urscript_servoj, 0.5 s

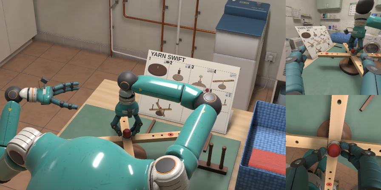R joints 118 38 -69 106 -78 94 -32, 391 28 148, -1 1 -100, 60 -80 -1, 33, tips 0 -26 145, 12 24 146, -12 25 147. L joints 28 37 40 121 -68 81 -126, 429 267 231, 43 -90 -7, -90 -43 0, 126, tips 0 75 145, 12 -74 147, -12 -74 147. Torso joints 416. Base. Camera -822 -457 1225, 78 27 -57, 34 -94 2
servoj([2.0591, 0.6590, -1.2023, 1.8565, -1.3616, 1.6394, -0.5535]) # right
rq_move(188) # right
set_thumb([0.000, -0.026, 0.145]) # right
set_index([0.012, 0.024, 0.146]) # right
set_middle([-0.012, 0.025, 0.147]) # right
servoj([0.4943, 0.6517, 0.6929, 2.1044, -1.1887, 1.4161, -2.1946]) # left
rq_move(0) # left
set_thumb([0.000, 0.075, 0.145]) # left
set_index([0.012, -0.074, 0.147]) # left
set_middle([-0.012, -0.074, 0.147]) # left
set_torso([0.416])
set_base([0.000, 0.000, 0.0000])

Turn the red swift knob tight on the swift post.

servoj([2.0072, 0.6398, -1.1368, 1.8620, -1.3967, 1.7048, -1.6428]) # right
set_middle([-0.012, 0.024, 0.147]) # right
